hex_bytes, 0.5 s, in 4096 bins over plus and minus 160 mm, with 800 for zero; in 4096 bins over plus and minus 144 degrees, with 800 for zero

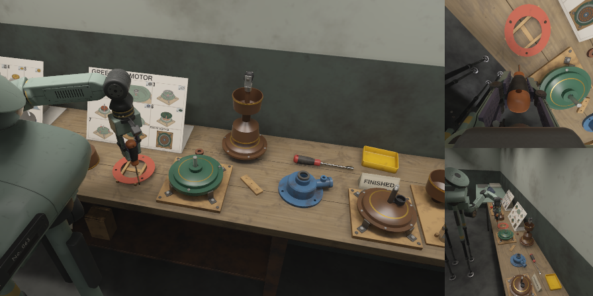R -290 742 853, 0 100 0, 79 0 61, 30. Base. Camera 934, 0 65 76, 100 -1 0

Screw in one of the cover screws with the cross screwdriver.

79CA7D6E980180548AD23800800800
